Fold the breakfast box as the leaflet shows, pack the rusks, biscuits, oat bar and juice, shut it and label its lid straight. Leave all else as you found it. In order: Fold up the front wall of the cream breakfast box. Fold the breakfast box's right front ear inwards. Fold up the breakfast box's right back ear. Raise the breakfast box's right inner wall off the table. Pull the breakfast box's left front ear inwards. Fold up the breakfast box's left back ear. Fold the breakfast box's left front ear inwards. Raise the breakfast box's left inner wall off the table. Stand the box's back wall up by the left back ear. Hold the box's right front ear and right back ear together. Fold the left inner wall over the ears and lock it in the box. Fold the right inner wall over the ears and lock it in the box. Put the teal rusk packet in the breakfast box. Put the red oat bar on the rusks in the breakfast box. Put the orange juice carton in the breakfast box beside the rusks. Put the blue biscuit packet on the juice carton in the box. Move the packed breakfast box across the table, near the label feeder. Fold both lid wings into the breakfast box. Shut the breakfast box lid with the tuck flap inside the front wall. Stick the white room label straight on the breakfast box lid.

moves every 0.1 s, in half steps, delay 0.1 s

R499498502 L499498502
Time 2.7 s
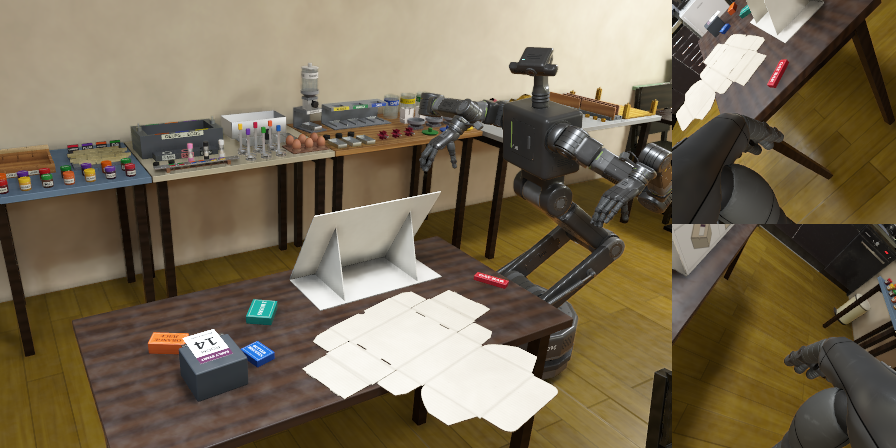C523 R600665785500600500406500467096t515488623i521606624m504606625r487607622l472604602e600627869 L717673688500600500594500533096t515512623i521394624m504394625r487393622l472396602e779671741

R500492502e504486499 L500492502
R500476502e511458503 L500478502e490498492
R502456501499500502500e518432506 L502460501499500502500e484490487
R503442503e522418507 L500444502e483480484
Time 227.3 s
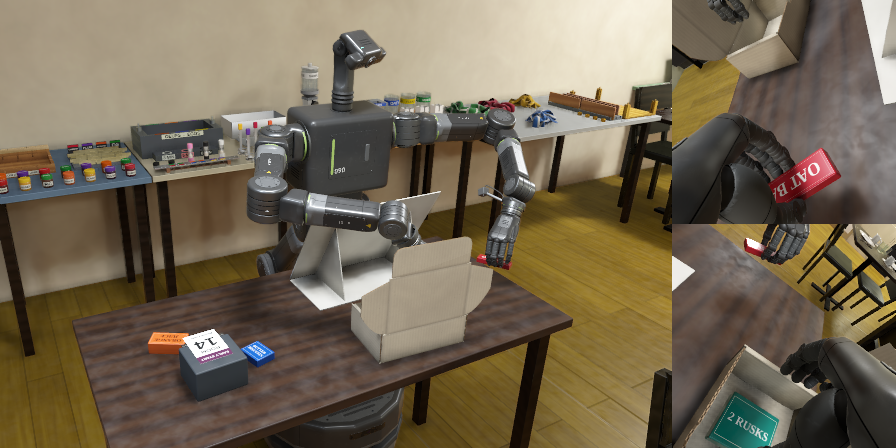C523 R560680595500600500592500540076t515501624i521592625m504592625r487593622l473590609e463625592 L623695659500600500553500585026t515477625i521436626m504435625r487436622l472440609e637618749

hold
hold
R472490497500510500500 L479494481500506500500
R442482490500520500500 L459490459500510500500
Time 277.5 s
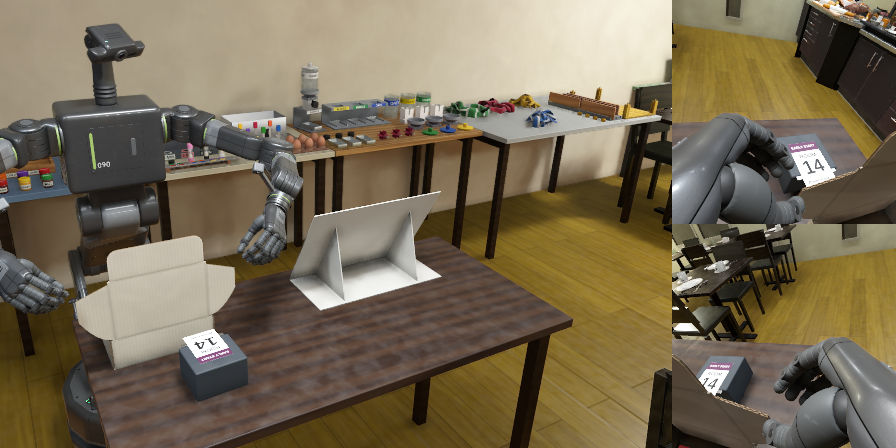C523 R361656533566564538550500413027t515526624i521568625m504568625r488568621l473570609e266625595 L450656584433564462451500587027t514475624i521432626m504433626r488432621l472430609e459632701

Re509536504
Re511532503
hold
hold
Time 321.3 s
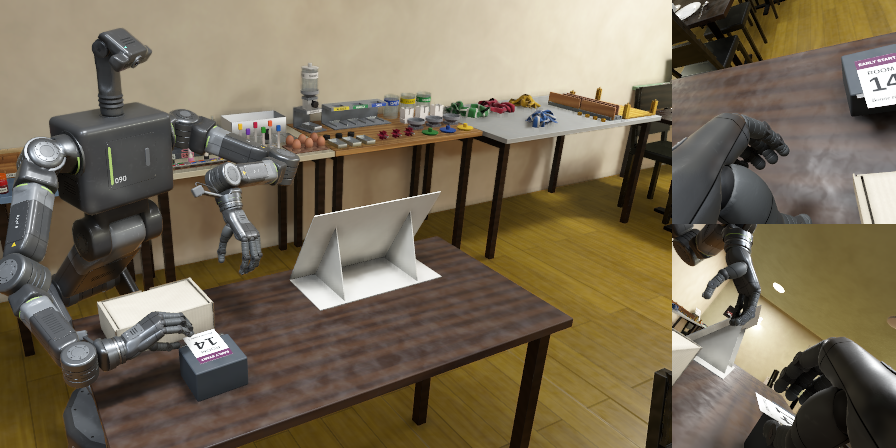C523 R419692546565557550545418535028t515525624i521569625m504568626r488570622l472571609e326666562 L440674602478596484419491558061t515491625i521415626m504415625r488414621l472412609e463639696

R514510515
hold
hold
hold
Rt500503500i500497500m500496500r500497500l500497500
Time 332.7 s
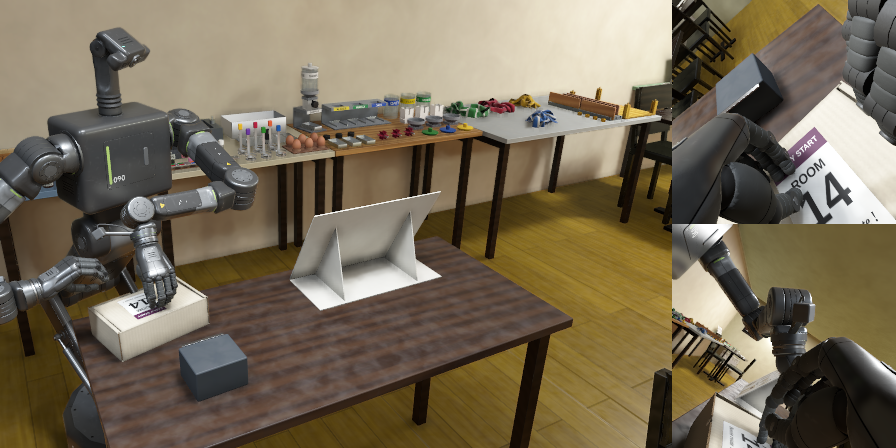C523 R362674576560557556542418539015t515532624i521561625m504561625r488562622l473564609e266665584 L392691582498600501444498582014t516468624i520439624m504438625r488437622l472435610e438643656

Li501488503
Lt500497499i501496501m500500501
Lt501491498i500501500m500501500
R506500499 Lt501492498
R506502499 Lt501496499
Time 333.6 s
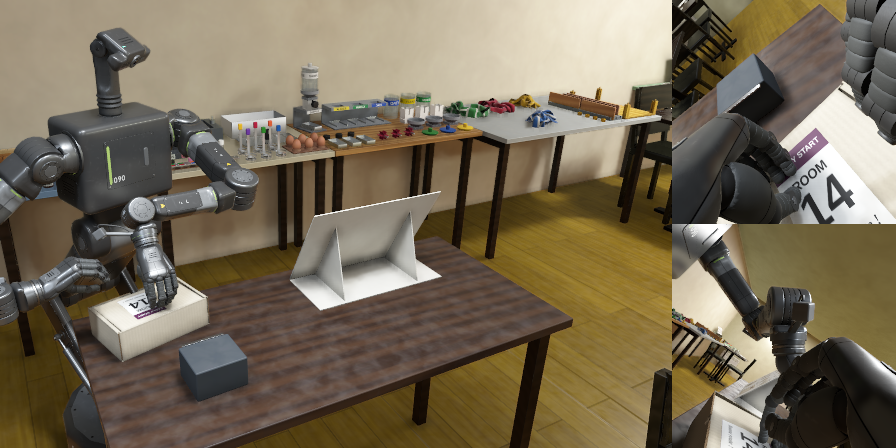C523 R363674576560557556542418539015t515532624i521561625m504561625r488562622l473564609e267666584 L393691582498600501443498582011t515466623i521440624m504440624r488437622l472435610e438644656

Rt500499500i500501500m500501500r500501500l500501500 Lt500502501i500494502m499495502
R498494490t500494500i500507500m500507500r500507500l500507500 L505516505508500498500t500502501i500494502m500495502
R488484476t500488500i500512500m500512500r500510500l500511500 L505512505511500493500i500493502m500495502
R481474466t500484500i500516500m500515500r500516500l500514500 L503510505502498491500i500493502m500495502
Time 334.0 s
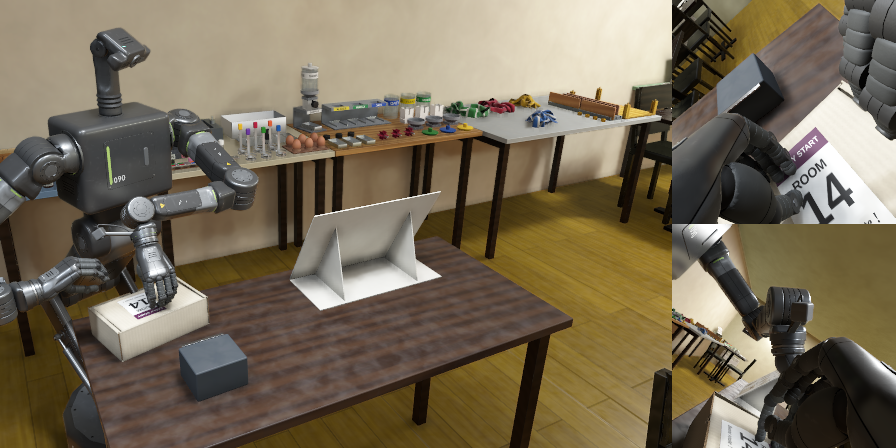C523 R362674575560557556542418539022t515528624i521565625m504566625r488566622l473569609e267665583 L392691582499600502444497582015t515469624i521440625m504438625r488437622l472435610e438643656

R478470462t500484500i500516500m500516500l500515500e505500495 L504512509488498493500i500493502
R478468462r500511500e509504496 L505512511483500496500i500492502e507528519
R478468462 L506512509489500497500e500532516
R479470460e505494486 L505500503500500500500t499501500e495520503
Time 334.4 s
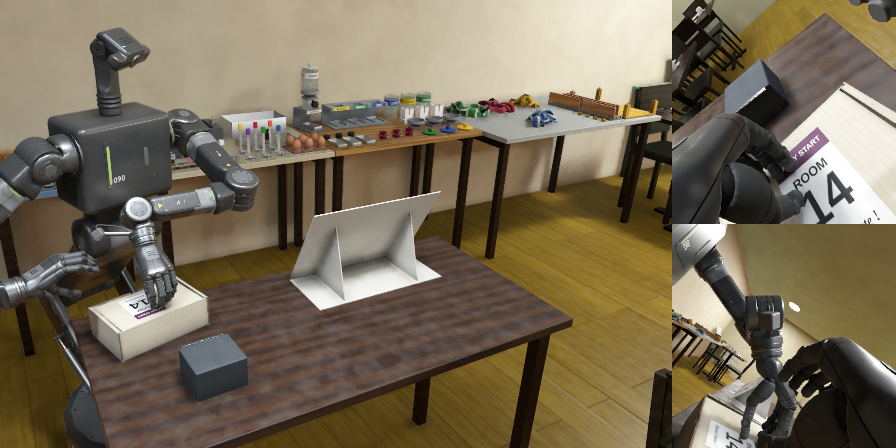C523 R357668568560557556542418539057t515511624i521583626m504583625r488582622l473585609e267665582 L392691583503600495443506582019t516469624i521434626m504435626r488437622l472435610e438644657

R480472462e512502489 L503486497507498504500i500501500m500499500
R484478471e513508495 L491480488509498504500i500504499m500501499
L474482478505500503500i500505499m500502499
L463496476t500499500m500503499
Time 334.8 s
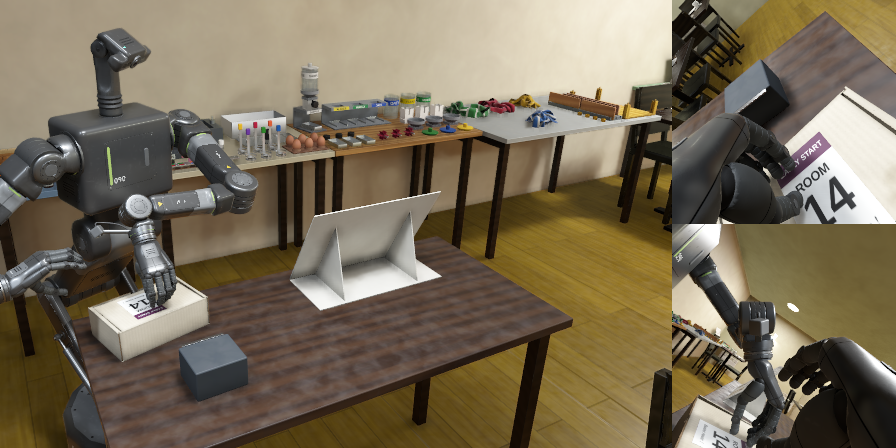C523 R354663560560557556542418539058t515510624i521583625m504584625r488584622l473586609e269665580 L391689581501600499443502582020t515470624i521435626m504435626r488437622l472435610e437646656

L468506479501500504500
L480514486501500510500
L494520493500500515500
L502518500501500510500
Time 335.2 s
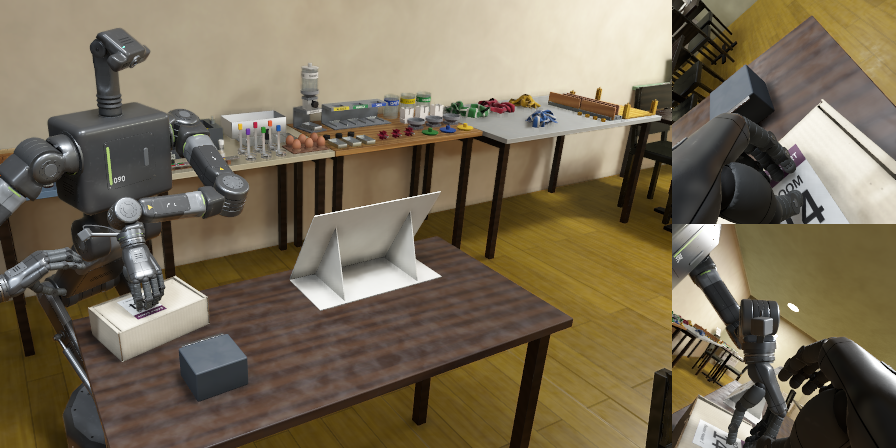C523 R353663561560557556542418539058t515510624i521583625m504584625r488584622l473586609e269665580 L385690577497600500443498582017t515469624i521437626m504437625r488437622l472435610e431646652

L502510501506500499500
L498510500512500489500m500499501
L496510501513500484500
L497510505503500487500
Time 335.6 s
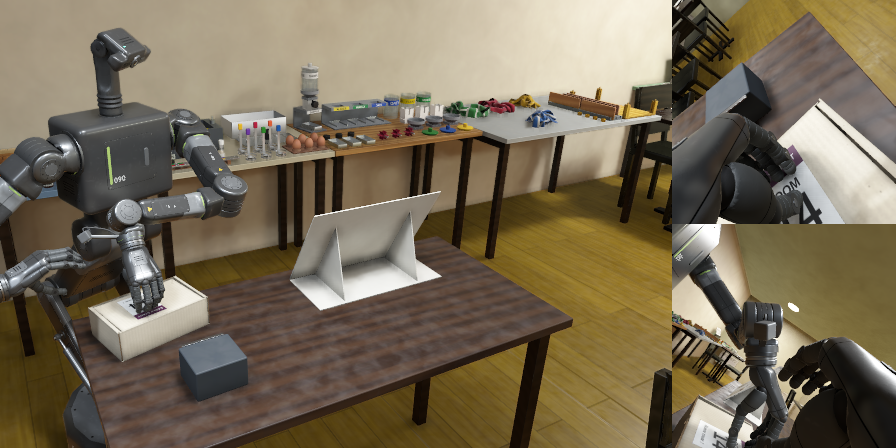C523 R353663561560557556542418539058t515510624i521583625m504584625r488584622l473586609e269665580 L385691576499600503443497582016t515469624i521439625m504438625r488437622l472435610e430647652

L500512508488500493500
L501512510483500496500i500498501
L500510508489500499500i500497501
L500500506498500500500
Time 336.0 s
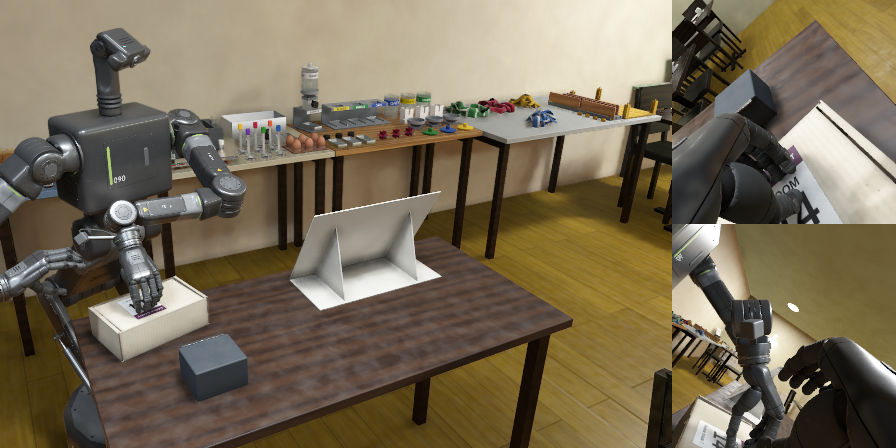C523 R353663561560557556542418539058t515510624i521583625m504584625r488584622l473586609e269665580 L385691577504600496443506582015t515467624i521437626m504437625r488437622l472435610e430647651

L498484507507500504500t500503501e500486494
L486478518510500506500i500500499
L469482533i500501500
L459498543i500501500
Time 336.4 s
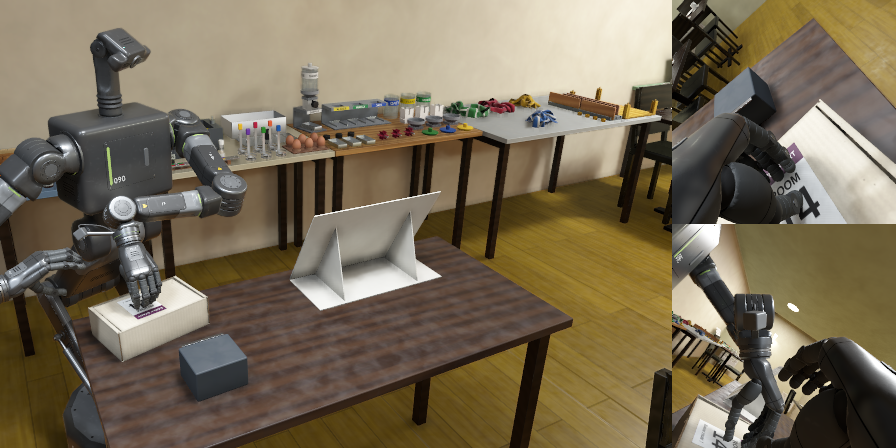C523 R354663560560557556542418539058t515510624i521583625m504584625r488584622l473586609e269665580 L383688579501600500443501582017t515469625i521437625m504437625r488437622l472435610e430646651

L461506543499500502500t500499500
L473514532500500508500
L490524517500500515500
L501522504502500510500
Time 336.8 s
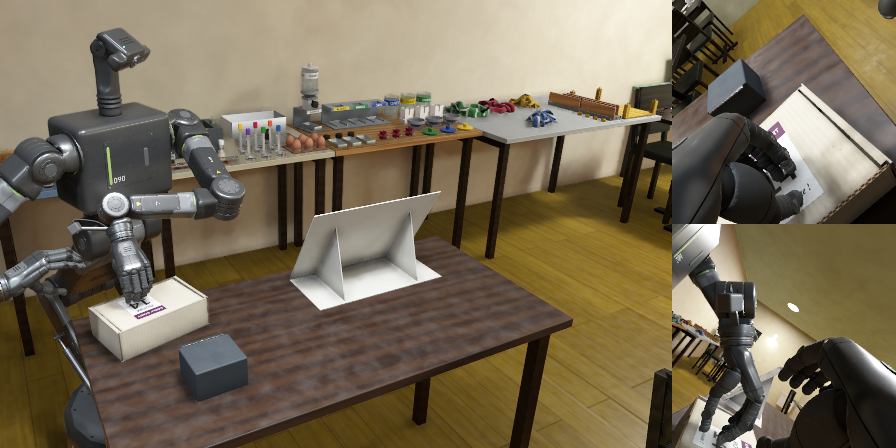C523 R353663561560557556542418539058t515510624i521583625m504584625r488584622l473586609e269665580 L376690586498600499443499582016t515469625i521437626m504437625r488437622l472435610e429649652

L502512500506500500500
L498510500512502491500t500501500
L498510500513502486500
L499512502503500487500
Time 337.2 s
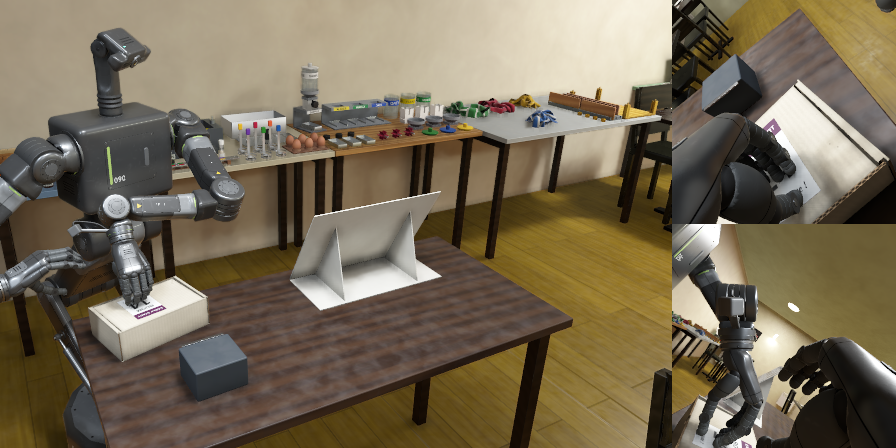C523 R353663561560557556542418539058t515510624i521583625m504584625r488584622l473586609e269665580 L376691586499600502443497582015t515469625i521439625m504438625r488437622l472435610e428650652

L498512507487500491500i500498501
L499512511483500496500
L500510508489500499500i501497501
L505500503500500500500i501498500
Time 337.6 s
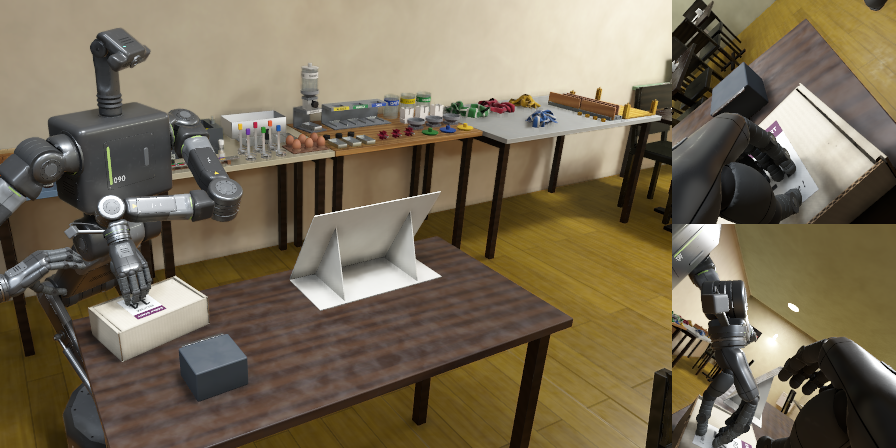C523 R353663561560557556542418539058t515510624i521583625m504584625r488584622l473586609e269665580 L375691586504600495443506582015t515467624i521437626m504437625r488437622l472435610e427650651

L506486500507500504500
L514480507508500506500t500504501i500500499
L524482523505500503500t500501500i500501500
L530494529503500503500
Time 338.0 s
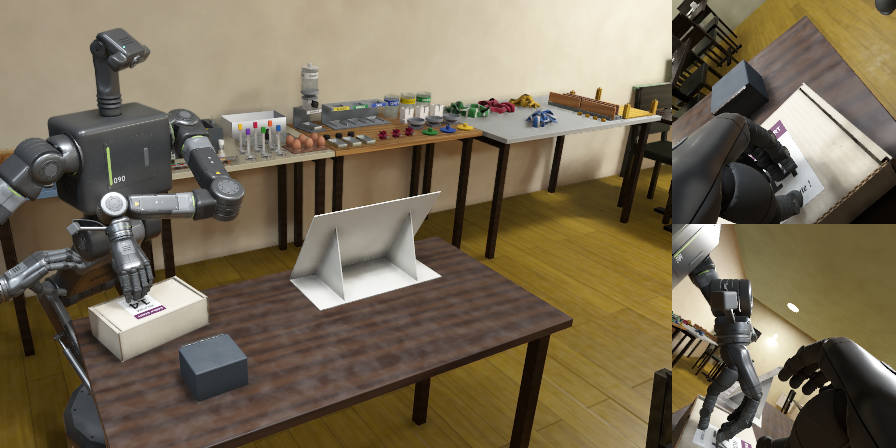C523 R353663560560557556542418539058t515510624i521583625m504584625r488584622l473586609e269665580 L377689587501600499443502582018t515470625i521436625m504437625r488437622l472435610e428649652

L528506528501500506500
L518516516501500510500
L510522508499500513500
L504518501502500508500
